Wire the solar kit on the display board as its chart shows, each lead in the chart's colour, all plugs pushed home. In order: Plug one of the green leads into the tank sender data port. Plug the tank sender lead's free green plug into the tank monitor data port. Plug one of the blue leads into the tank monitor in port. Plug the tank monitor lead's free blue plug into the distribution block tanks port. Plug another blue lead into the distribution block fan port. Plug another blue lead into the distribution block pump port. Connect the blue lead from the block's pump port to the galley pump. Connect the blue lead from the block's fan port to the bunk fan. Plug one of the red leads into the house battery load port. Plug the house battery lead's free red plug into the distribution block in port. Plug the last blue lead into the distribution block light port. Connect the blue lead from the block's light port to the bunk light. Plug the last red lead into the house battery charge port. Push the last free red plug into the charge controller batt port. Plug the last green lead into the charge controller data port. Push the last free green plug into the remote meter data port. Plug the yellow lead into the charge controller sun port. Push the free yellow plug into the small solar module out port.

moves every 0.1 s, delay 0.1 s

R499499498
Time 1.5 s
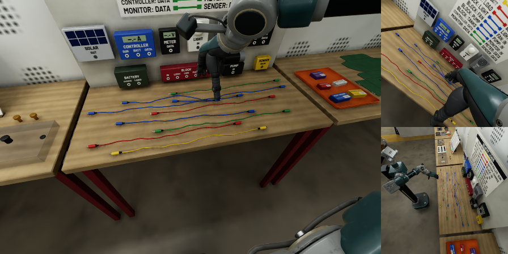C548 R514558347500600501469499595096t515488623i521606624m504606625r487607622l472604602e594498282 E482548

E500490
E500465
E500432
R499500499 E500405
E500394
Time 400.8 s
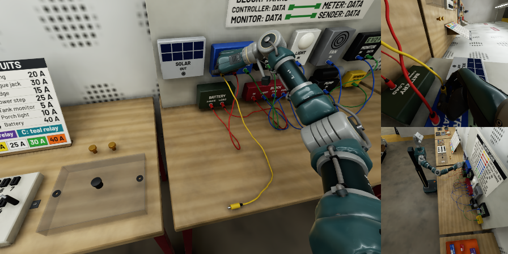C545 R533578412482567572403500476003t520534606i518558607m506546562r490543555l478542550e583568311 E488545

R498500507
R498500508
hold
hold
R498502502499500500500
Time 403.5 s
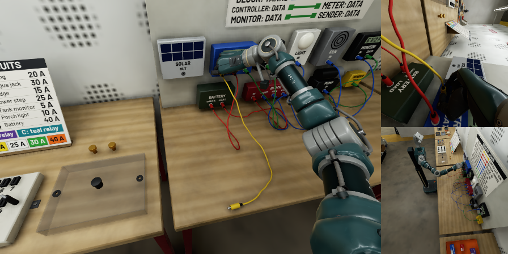C545 R533578413481561577403500476003t521533606i519558607m506546562r489543555l478542550e584571310 E488545

R498501504t499519489i503483490
R498501501t500509496i502492496
R499501499t500499500i499500500
R499501498i499501500
R498501497t500498500i499502500
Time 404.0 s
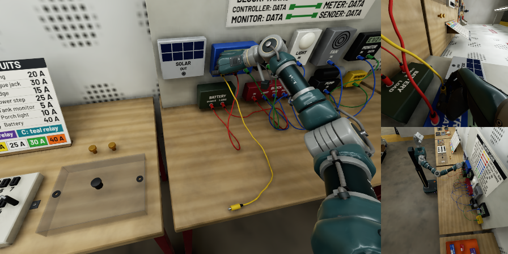C545 R533577412481561577403500476004t521533606i519558607m506546562r489543555l478542550e585571309 E488545

R499499495t500497500i500503500
R501493486t500495501i499504500
R505487474t498493501i499507500m500499505r500498504l500500503
R508484462t497495500m500499506r500499503l500498503
R509484455t497499499i499504500m500500506r500498506l501498504
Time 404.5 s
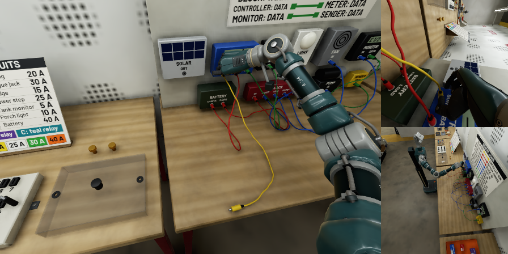C545 R535574404481561577403500476014t520525607i518565607m506545565r490542558l478542552e591571304 E488545

R509488452i500502501m500500506l501498506
R508491451t499502500m500499505
R508494451m500499504r500500502l501499504
R508496452r501500502
R507497457
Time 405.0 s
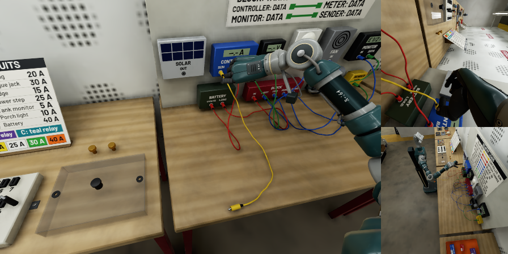C545 R539570382482561577403500477015t517526606i517568608m506544573r490540563l478539558e609568287 E488545

R505498466r500500502
R502499481
R500500493
R499500499
hold
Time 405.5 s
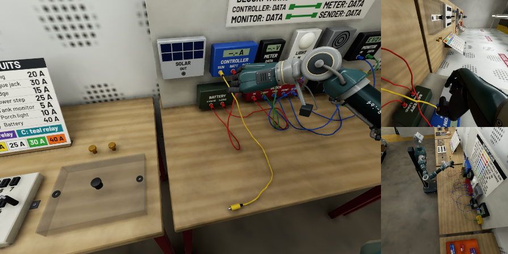C545 R542569368481561577403500476014t517527607i518568608m506544574r490540566l479539560e617563275 E488545

hold
hold
hold
R500499499
hold
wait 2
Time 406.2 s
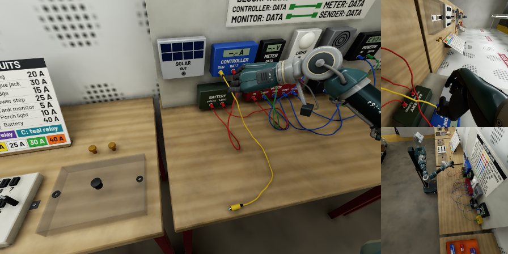C545 R542569368481561577403500476014t517527607i518568608m506544574r490540566l479539560e617563275 E488545

B500503500
B500512500
R498499498 B500526499
B500540499
B500551500
B500559500
